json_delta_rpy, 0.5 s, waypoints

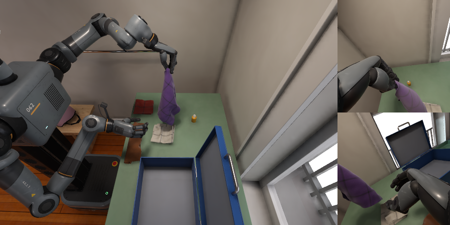R 498 29 186, 56 67 -48, 77 -64 1, 36, tips 17 20 123, 26 73 125, 6 73 124, -15 73 121. L 634 185 381, 12 -23 -97, -90 -44 -1, 0, tips 15 -39 124, 24 -50 125, 6 -46 124, -13 -48 121. Base. Camera 666 -450 825, -5 65 -76, 100 5 -2

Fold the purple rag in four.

{"right": {"position": {"x": -0.4, "y": -0.2, "z": 0.0}, "rotation": {"roll": 0.0, "pitch": 0.0, "yaw": 0.5}, "thumb": {"thumb_x": 0.1, "thumb_y": -0.2, "thumb_z": 0.0}, "index": {"index_x": 0.4, "index_y": 0.2, "index_z": 0.0}, "middle": {"middle_x": 0.0, "middle_y": 0.1, "middle_z": 0.0}, "ring": {"ring_x": -0.4, "ring_y": 0.0, "ring_z": 0.0}}, "left": {"position": {"x": 0.5, "y": 0.6, "z": -0.5}, "grip": 0.01, "thumb": {"thumb_x": 4.3, "thumb_y": -18.8, "thumb_z": -6.7}, "index": {"index_x": -0.8, "index_y": 12.0, "index_z": -4.3}, "middle": {"middle_x": 0.0, "middle_y": 3.4, "middle_z": -1.8}, "ring": {"ring_x": 0.4, "ring_y": -0.8, "ring_z": 0.0}}, "base": {"forward": -0.4, "left": 0.0, "turn_left": 0.0}}
